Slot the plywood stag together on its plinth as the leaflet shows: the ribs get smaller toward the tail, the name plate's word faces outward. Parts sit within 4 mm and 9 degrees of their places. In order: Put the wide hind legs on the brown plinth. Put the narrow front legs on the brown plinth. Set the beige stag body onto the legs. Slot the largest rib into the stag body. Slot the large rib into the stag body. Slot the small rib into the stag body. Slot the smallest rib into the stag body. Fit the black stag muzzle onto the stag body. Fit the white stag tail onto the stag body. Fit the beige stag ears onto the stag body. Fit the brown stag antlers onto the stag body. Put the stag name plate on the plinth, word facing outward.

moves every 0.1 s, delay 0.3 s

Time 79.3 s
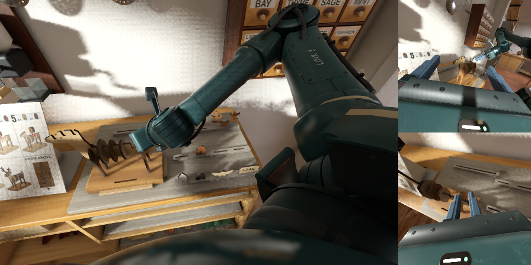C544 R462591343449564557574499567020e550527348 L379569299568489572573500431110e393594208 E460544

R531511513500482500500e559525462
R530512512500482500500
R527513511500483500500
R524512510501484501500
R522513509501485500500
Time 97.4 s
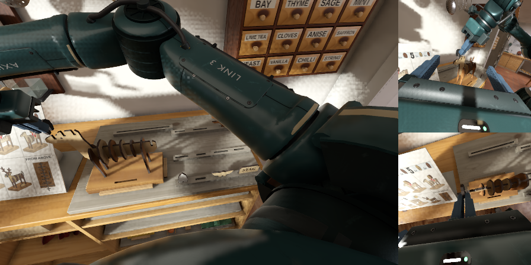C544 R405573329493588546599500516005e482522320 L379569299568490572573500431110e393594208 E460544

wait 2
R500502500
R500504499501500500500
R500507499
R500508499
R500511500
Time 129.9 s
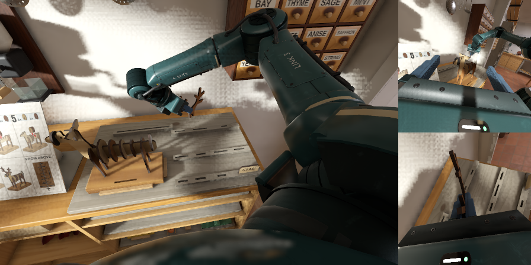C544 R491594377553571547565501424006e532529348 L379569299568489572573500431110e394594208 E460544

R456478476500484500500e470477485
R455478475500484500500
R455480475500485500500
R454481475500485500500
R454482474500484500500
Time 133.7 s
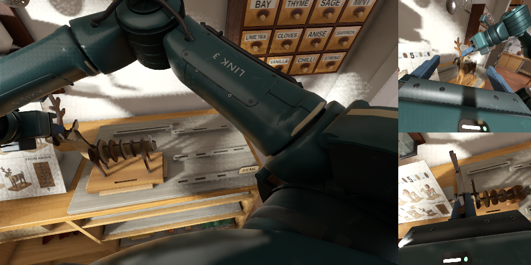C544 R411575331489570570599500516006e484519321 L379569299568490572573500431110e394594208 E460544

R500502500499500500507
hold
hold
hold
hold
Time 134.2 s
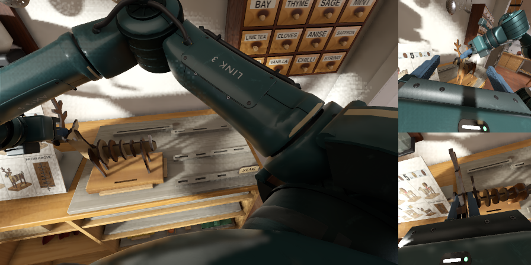C544 R410578331489571570599500516013e484520321 L379569299568490572573500431110e394594208 E460544

R501497499
R501493497
R501486494
R501481492
R501475490
R502471488
R502465485
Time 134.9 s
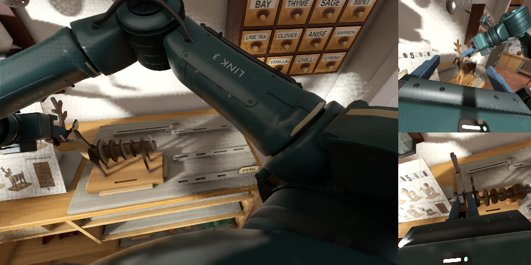C544 R411575330489571570599500516013e484519321 L379569299568490572573500431110e394594208 E460544

R502463484
R503469484
R503479484
R502488484
R502492485501500500500
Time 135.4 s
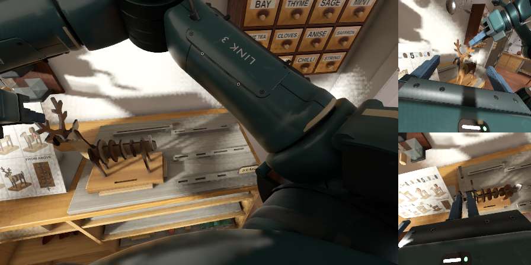C544 R412559323489571569599500516013e485510317 L379569299568489572573500431110e394594208 E460544

R502494488
R502495491
hold
hold
hold
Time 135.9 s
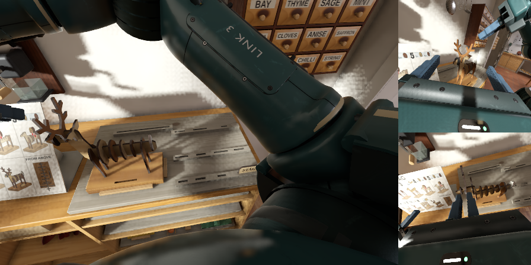C544 R413552315489571570599500516013e485506313 L379569299568489572573500431110e394594208 E460544

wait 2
B498503497
B494508491
B490514485
B486519479
B482524474
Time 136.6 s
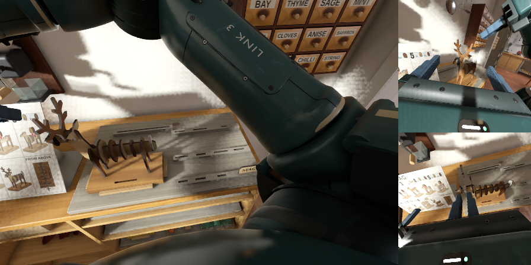C544 R413551314489571570599500516013e485506312 L379569298568490572573500431110e393594208 E460544

B479529470
B477533466
B476536463
B475537461
B474538461
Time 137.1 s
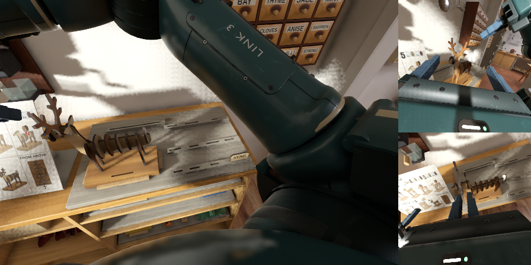C544 R413551314489571570599500516013e485506312 L379569298568490572573500431110e393594208 E460544

B474538461
B475537461
B477534463
B478532466
B480528471
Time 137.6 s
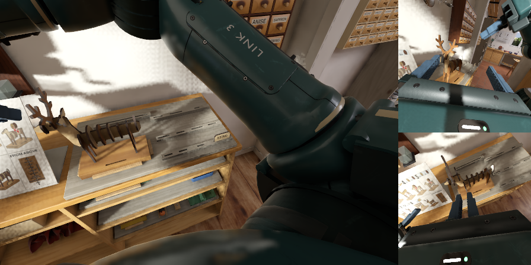C544 R413551314489571570599500516013e485506313 L379569299568490572573500431110e393594208 E460544

B484523476
B487518481
B491513486
B495507492
R500500500
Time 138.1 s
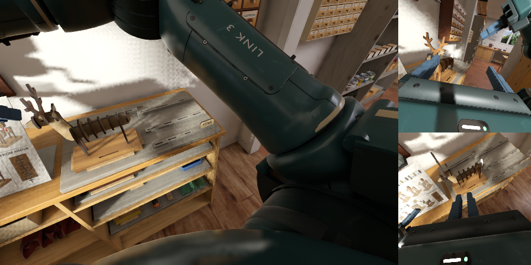C544 R413551314489570570599500516013e485506313 L379569299568489572573500431110e394594209 E460544

hold
hold
hold
hold
R504503504500499500540
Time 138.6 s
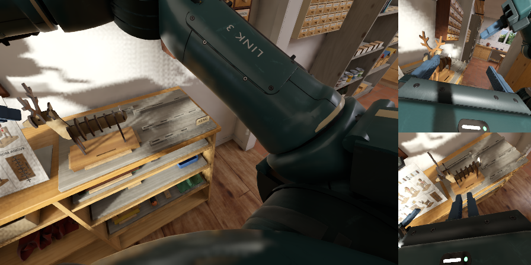C544 R413551314489571570599500516013e485506312 L379569299568490572573500431110e394594208 E460544

R509507510500497500540
R516511517500496500540
R522515523500496500540
R528519529500496500540
R532522533500497500540
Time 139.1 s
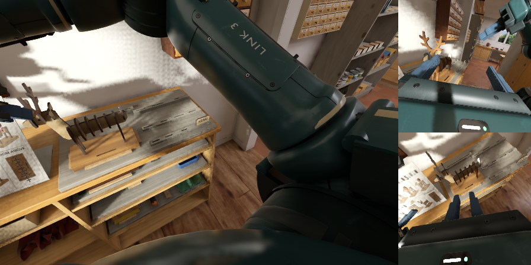C544 R415553316487571570598500518023e487506315 L379569299568489572573500431110e394594208 E460544

R535524535499497500539
R536525537499497499500
R536524537500496499500
R536524537500496500500e544510523
R536524536500497500500
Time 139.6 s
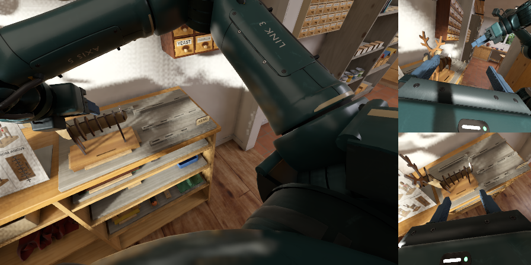C544 R432564333482571568597500525072e503509331 L379569299568489572573500431110e394594208 E460544

R535524536500497500500
R535525536499496500500
R535525537499496500500
R536525537500497500500e548516507
R535525536500497500500e547516503
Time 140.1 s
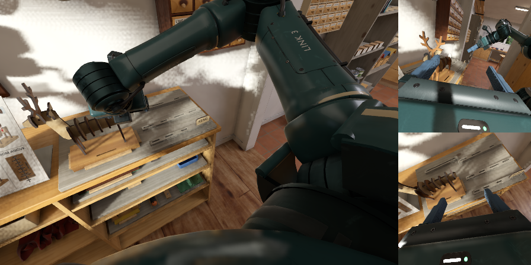C544 R450577353477570567595500532089e526515344 L379569299568489572573500431110e394594208 E460544

R535524536500497500500e547518500
R535525536500496500500e545521497
R535525536500496500500e544527495
R535526537500497500500e542524492
R534526537500497500500e537523490
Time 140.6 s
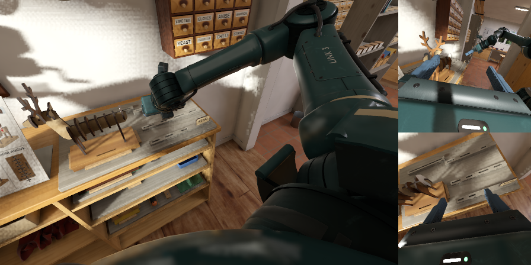C544 R469590372473571565592500538089e552525347 L379569299568489572573500431110e394594208 E460544

R534526536500496500500e532522489
R534526535501496500500
R533526534501497501500
R529524531500497501500e516513492
R525522526500497500500
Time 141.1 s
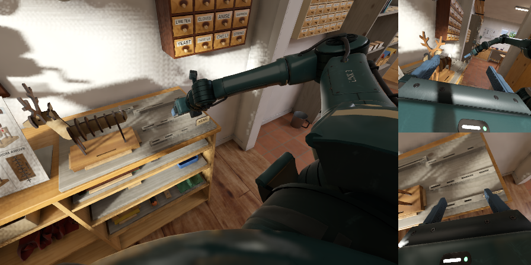C544 R488605391469571563590500544089e572538343 L378569299568490572573500431110e394594208 E460544

R519520519500497500500
R513518513500497500500
R506515507
R502511502
R500506500
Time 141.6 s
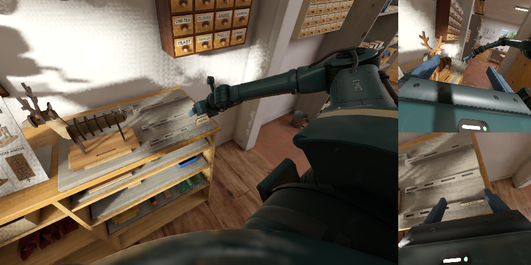C544 R501616405465571561587500550089e579543339 L379569299568490572573500431110e393594208 E460544

hold
hold
hold
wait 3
R499500501
hold
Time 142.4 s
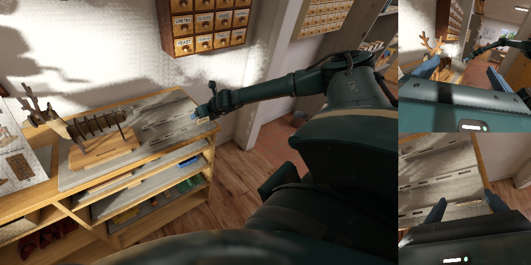C544 R502620406465571561586500551089e579544340 L379569299568490572573500431110e393594208 E460544

hold
hold
R502507501
R503514502
R502517502
R500514500
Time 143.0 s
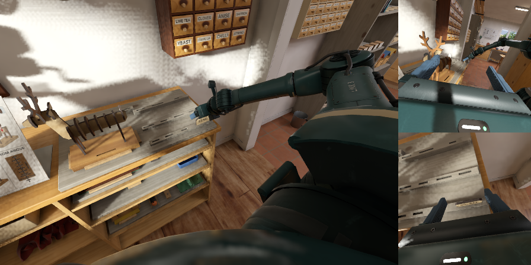C544 R502620406464571561586500551089e578544340 L379569299568489572573500431110e393594208 E460544

R500510499
R501505500
hold
hold
R500500500500500500460
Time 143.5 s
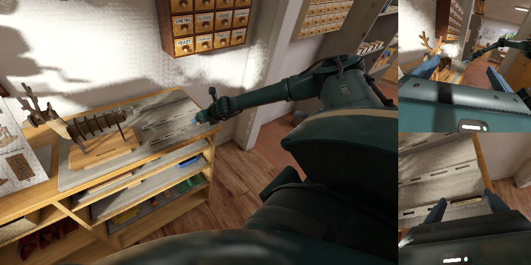C544 R503627407465571561586500551089e576547341 L379569299568490572573500431110e393594208 E460544

R500500500500500500460
R500500500500500500460
R500500500500500500460
R500500500500500500490
R500500500500500500490
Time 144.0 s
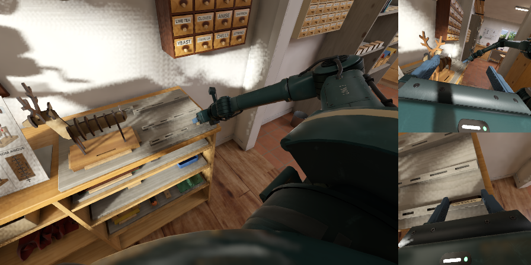C544 R503627407464571561586500551070e576547341 L379569299568490572573500431110e393594208 E460544

R500500500500500500490
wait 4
R500498500
R500495500
R500491500
R499488499
R495489494
R488491487499500499500
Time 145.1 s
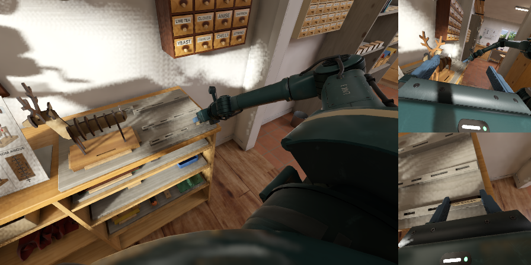C544 R503626407464571561586500551069e577547341 L379569299568490572573500431110e393594208 E460544

R480492480
R472493473498500499500
R466495468498500499500
R461495466498500499500
R458495466
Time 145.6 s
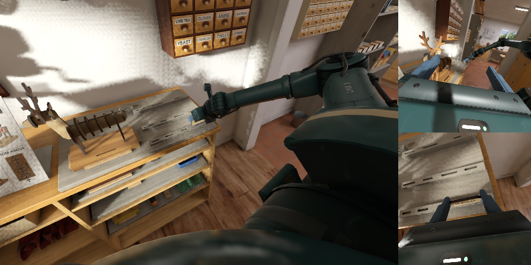C544 R498621402465572561586499550069e577546340 L379569299568490572573500431110e393594208 E460544

R456496468499500499500e465501513
R455496470499500499500e459498513
R454496470498500499500e456499511
R453496471e453503508
R452497473498500499500e451503505
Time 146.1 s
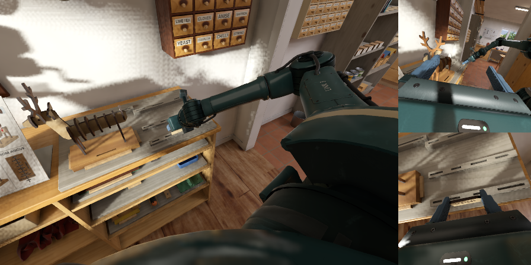C544 R475619383466574558586499550069e564547346 L379569299568490572573500431110e393594208 E460544

R451497476e449503502
R450498477e449502499
R450498479499499499500e448503495
R449497481e448503491
R449498483498500500500e451502488
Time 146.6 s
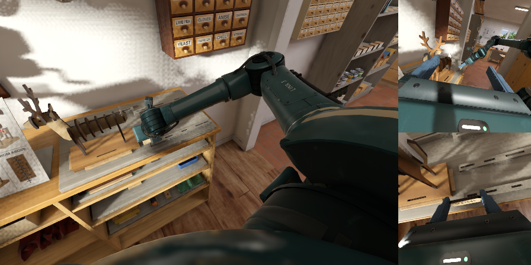C544 R450617369468576556587500550069e539548350 L379569299568490572573500431110e394594208 E460544

R450500486498500500500e453505485
R454500490
R461501494499500499500
R469502499
R476504502
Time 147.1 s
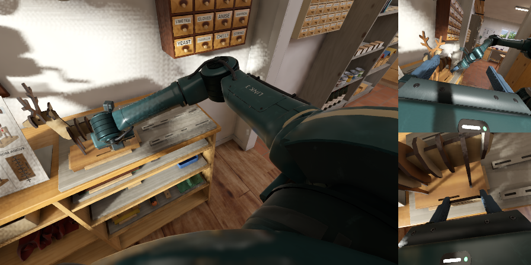C544 R423616360469578554586500550069e512549345 L379569299568490572573500431110e394594208 E460544

R487507502
R496508501
R500505501
R500502500
R500501500
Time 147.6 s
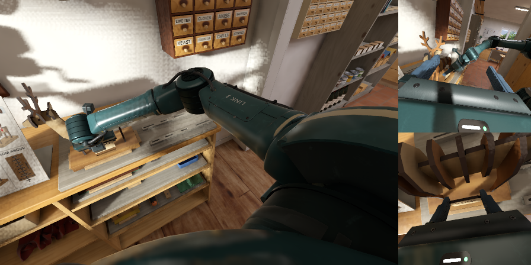C544 R410618360469579554587499550069e499553338 L379569299568490572573500431110e394594208 E460544

hold
hold
hold
R500502499
R500505499
R500506499
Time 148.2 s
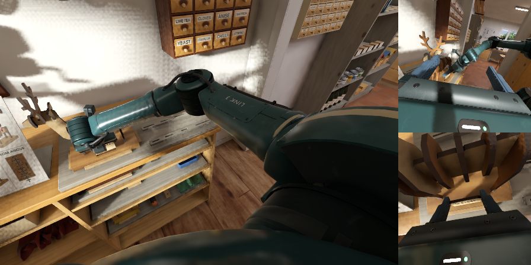C544 R410620360469579554586500550069e499554337 L379569299568490572573500431110e393594208 E460544

R499505499
R499503499
R498501499
R498501499
R497501499
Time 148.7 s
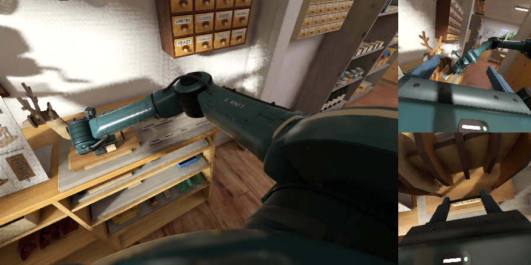C544 R410622360469579554586500550069e498555337 L379569299568490572573500431110e393594208 E460544

R498501501
R499501503
R499501504
R500501504
R501501504501500501500
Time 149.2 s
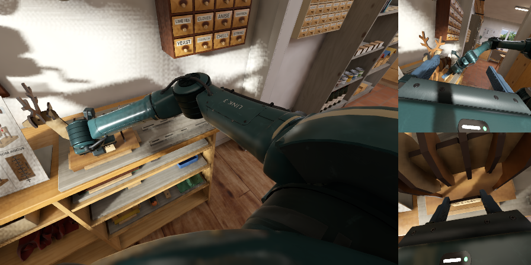C544 R409622360469579554586499550069e497555336 L378569299568490572573500431110e393594208 E460544

R503501503502500501500
R501501501503500502500
R499501498504500502500
R500501498505500503500
R501502498506500503500
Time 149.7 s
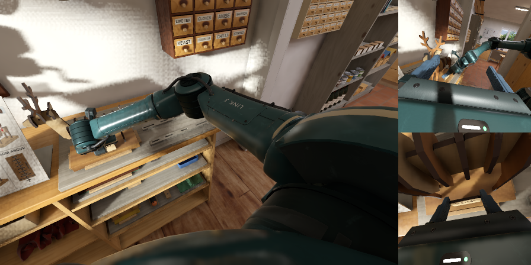C544 R410622360468578554586500551069e498555337 L379569299568489572573500431110e394594208 E460544

R502502498504500503500
R501501499503500502500
hold
hold
R500503499
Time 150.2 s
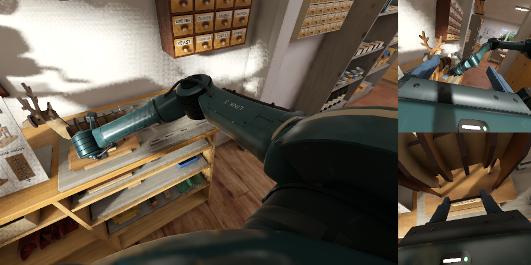C544 R410623359465571561586500551069e499556337 L379569299568489572573500431110e394594208 E460544

R500506499
R500506499
R500504500499500500513
hold
R501501500
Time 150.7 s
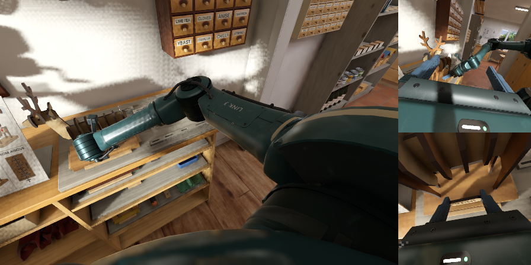C544 R410624359464570561586500551069e499557337 L379569299568490572573500431110e394594208 E460544

hold
hold
hold
R500497499
R501494498
R502489496e502490503
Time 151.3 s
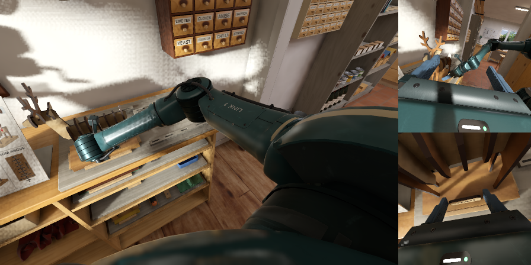C544 R410625359464571561586500551082e499558337 L379569299568490572573500431110e394594208 E460544

R503486495
R505485493
R508484490
R513482486
R516479482
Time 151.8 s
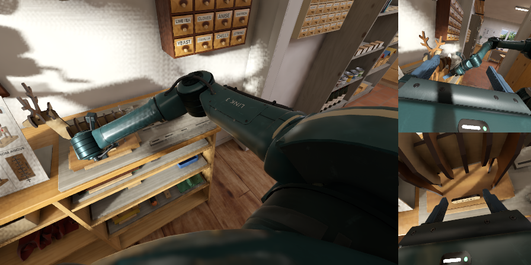C544 R411621358464571561586500551082e499555338 L379569299568489572573500431110e393594208 E460544

R518479481
R517480481
R515483483
R513486486
R510489490e503489502
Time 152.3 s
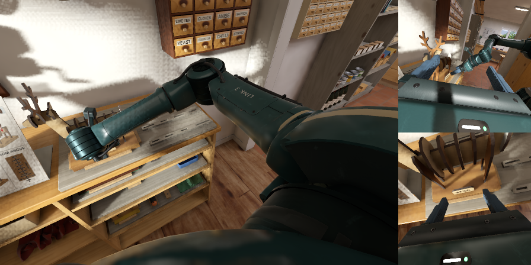C544 R419610349464571561586500551082e505549341 L379569299568489572573500431110e393594208 E460544

R507492493e502492501
R503496496
hold
R500501500
hold
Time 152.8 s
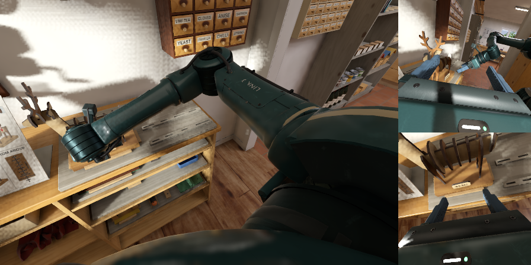C544 R424604343464571561586500551082e508544343 L379569299568489572573500431110e393594208 E460544

hold
hold
hold
hold
hold
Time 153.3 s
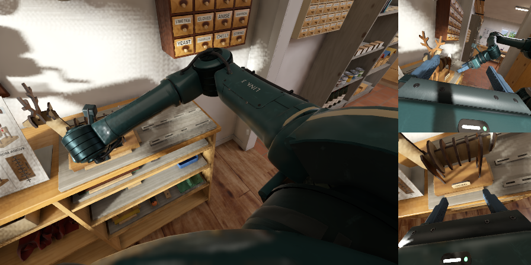C544 R424604343464571561586500551082e508544343 L379569299568490572573500431110e394594208 E460544

hold
hold
hold
hold
hold
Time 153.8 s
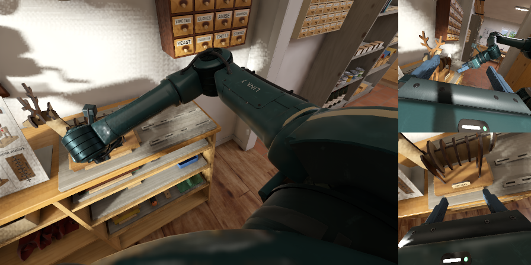C544 R424604343464571561586500551082e508544343 L379569299568489572573500431110e394594208 E460544

done
